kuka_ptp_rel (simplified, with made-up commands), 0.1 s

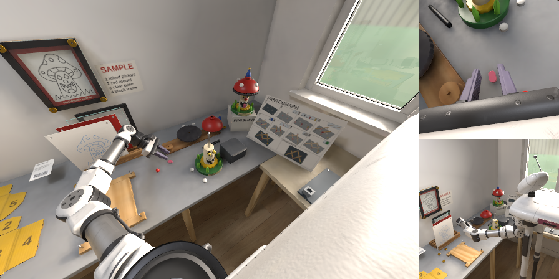R joints -34 77 88 61 57 89 96, 803 -106 826, -37 -60 -71, -85 52 0, 32. Torso joints 618. Base. Head -31 43. Camera 241 -43 1415, 63 -38 -68, -52 -85 0

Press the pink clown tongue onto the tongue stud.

PTP_REL {A1 0.22, A2 -0.69, A3 0.30, A4 -0.39, A5 0.42, A6 -0.43, A7 0.49}
